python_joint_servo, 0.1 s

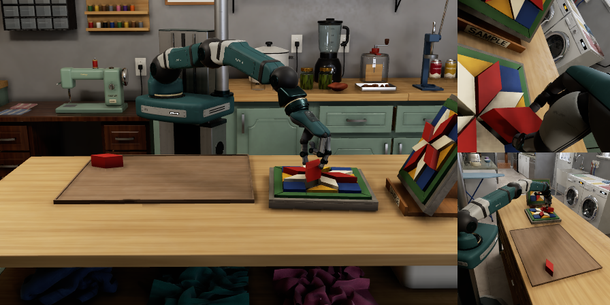R joints -66 70 33 38 -10, 380 736 101, 11 -2 -99, 27 96 1, 22, tips 15 21 125, 15 72 125, 6 44 70. Torso joints 653. Base. Camera 1630 1239 506, -82 -50 -27, -52 85 -1
arm.servo_j([-1.150, 1.228, 0.579, 0.667, -0.181])
arm.gripper.move(0.022)
arm.move_thumb(0.015, 0.021, 0.125)
arm.move_index(0.015, 0.072, 0.125)
arm.move_middle(0.006, 0.044, 0.070)
torso.move(0.653)
base.move(0.000, 0.000, 0.000)

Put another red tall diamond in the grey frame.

arm.servo_j([-1.149, 1.237, 0.590, 0.646, -0.182])
arm.gripper.move(0.007)
arm.move_thumb(0.015, 0.026, 0.124)
arm.move_index(0.015, 0.068, 0.125)
